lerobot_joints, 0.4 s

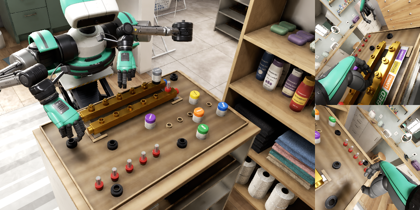R joints 111 67 -66 97 89 -81 11, 581 -300 1022, 0 0 -100, 94 35 0, 28, tips 15 25 124, 24 68 125, 6 68 126, -10 40 66, -21 39 59. L joints 117 42 -71 136 77 -85 65, 396 3 985, 6 -3 -100, -86 51 -7, 15, tips 15 -33 124, 23 -62 125, 6 -64 125, -10 -43 57, -22 -41 51. Torso joints 131. Base. Camera 1216 -487 1707, -57 49 -66, 60 80 6
{"right_j1.pos": 110.8, "right_j2.pos": 66.7, "right_j3.pos": -66.0, "right_j4.pos": 97.3, "right_j5.pos": 88.6, "right_j6.pos": -81.5, "right_j7.pos": 10.5, "right_grip.pos": 29, "right_thumb_x.pos": 14.9, "right_thumb_y.pos": 25.4, "right_thumb_z.pos": 124.4, "right_index_x.pos": 23.7, "right_index_y.pos": 68.3, "right_index_z.pos": 125.3, "right_middle_x.pos": 6.5, "right_middle_y.pos": 67.8, "right_middle_z.pos": 125.7, "right_ring_x.pos": -10.1, "right_ring_y.pos": 39.9, "right_ring_z.pos": 65.9, "right_little_x.pos": -21.1, "right_little_y.pos": 39.0, "right_little_z.pos": 59.4, "left_j1.pos": 116.5, "left_j2.pos": 41.9, "left_j3.pos": -70.5, "left_j4.pos": 136.1, "left_j5.pos": 77.2, "left_j6.pos": -85.0, "left_j7.pos": 65.1, "left_grip.pos": 16, "left_thumb_x.pos": 14.7, "left_thumb_y.pos": -32.7, "left_thumb_z.pos": 123.5, "left_index_x.pos": 23.5, "left_index_y.pos": -61.8, "left_index_z.pos": 124.7, "left_middle_x.pos": 6.1, "left_middle_y.pos": -64.1, "left_middle_z.pos": 125.2, "left_ring_x.pos": -9.8, "left_ring_y.pos": -42.5, "left_ring_z.pos": 56.6, "left_little_x.pos": -22.0, "left_little_y.pos": -41.4, "left_little_z.pos": 51.2, "t1.pos": 131.3, "forward.pos": 0.0, "left.pos": 0.0, "turn_left.pos": 0.0}

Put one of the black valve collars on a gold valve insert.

{"right_j1.pos": 110.6, "right_j2.pos": 66.8, "right_j3.pos": -66.1, "right_j4.pos": 97.4, "right_j5.pos": 88.6, "right_j6.pos": -81.3, "right_j7.pos": 10.6, "right_grip.pos": 28, "right_thumb_x.pos": 14.8, "right_thumb_y.pos": 25.6, "right_thumb_z.pos": 124.4, "right_index_x.pos": 23.7, "right_index_y.pos": 67.8, "right_index_z.pos": 125.2, "right_middle_x.pos": 6.5, "right_middle_y.pos": 67.9, "right_middle_z.pos": 125.6, "right_ring_x.pos": -10.2, "right_ring_y.pos": 39.9, "right_ring_z.pos": 65.6, "right_little_x.pos": -20.8, "right_little_y.pos": 39.0, "right_little_z.pos": 59.3, "left_j1.pos": 114.6, "left_j2.pos": 64.1, "left_j3.pos": -59.4, "left_j4.pos": 139.0, "left_j5.pos": 95.2, "left_j6.pos": -82.0, "left_j7.pos": 43.2, "left_grip.pos": 55, "left_thumb_x.pos": 14.7, "left_thumb_y.pos": -12.5, "left_thumb_z.pos": 123.7, "left_index_x.pos": 23.5, "left_index_y.pos": -81.0, "left_index_z.pos": 125.3, "left_middle_x.pos": 6.2, "left_middle_y.pos": -81.8, "left_middle_z.pos": 125.2, "left_ring_x.pos": -9.8, "left_ring_y.pos": -40.3, "left_ring_z.pos": 63.5, "left_little_x.pos": -20.9, "left_little_y.pos": -38.8, "left_little_z.pos": 55.8, "t1.pos": 132.2, "forward.pos": 0.0, "left.pos": 0.1, "turn_left.pos": 0.0}
